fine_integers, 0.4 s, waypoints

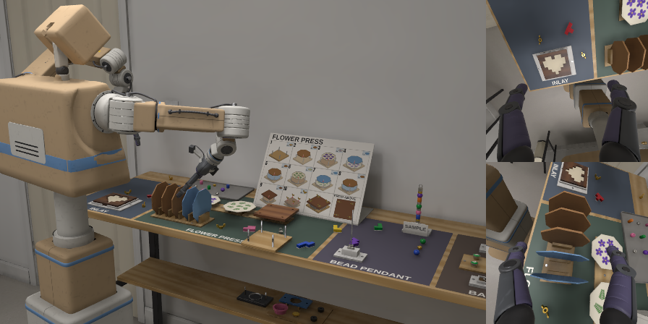R 395 -142 136, -5 68 -73, 95 26 17, 126, tips 0 -74 147, 0 74 146. L 370 177 261, 0 0 -100, 0 -100 0, 126, tips 0 75 146, 0 -74 147. Base. Camera -870 -1413 692, 75 61 -26, 63 -78 -1
39484,-14187,13615,-14809,-20808,-7721,12610,0,-7407,14658,0,7403,14627,37027,17671,26117,-31405,-6,17,12610,0,7456,14601,0,-7409,14653,0,0,0

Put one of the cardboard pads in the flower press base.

39294,-10397,11781,-15624,-18523,-6811,12610,0,-7399,14661,0,7410,14620,37013,17617,26062,-31414,-4,17,12610,0,7458,14600,0,-7410,14653,-5,-25,-6
